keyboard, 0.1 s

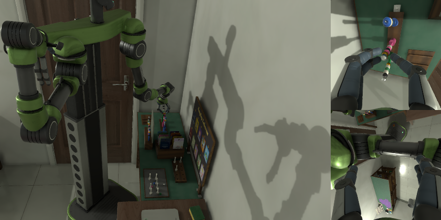R -393 462 909, 1 90 43, 8 42 -90, 126, tips 0 -75 146, 12 74 147, -12 74 147. L 112 1279 1843, 25 97 2, -97 25 -6, 19, tips 0 19 146, 12 -18 147, -12 -18 147. Base. Camera 2165, 5 56 82, 100 -9 0

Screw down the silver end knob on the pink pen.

L> d1 q12
